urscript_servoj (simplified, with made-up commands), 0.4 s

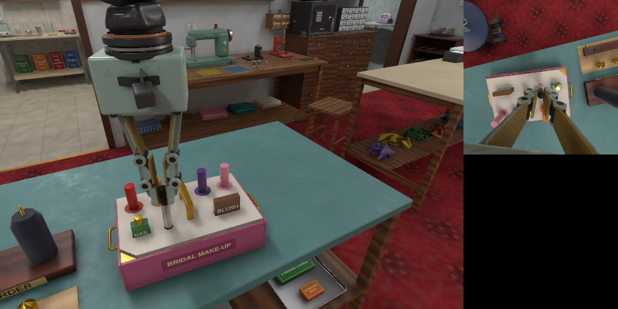R joints -48 53 84 -1 43 69, 638 663 172, 1 0 -100, 36 93 0, 14. Torso joints 235. Camera 228 739 478, 76 -41 -50, -47 -88 0
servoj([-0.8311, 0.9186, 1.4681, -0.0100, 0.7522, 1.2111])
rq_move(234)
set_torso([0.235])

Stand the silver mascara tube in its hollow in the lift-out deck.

servoj([-0.8318, 0.9293, 1.4697, -0.0127, 0.7395, 1.2139])
rq_move(242)
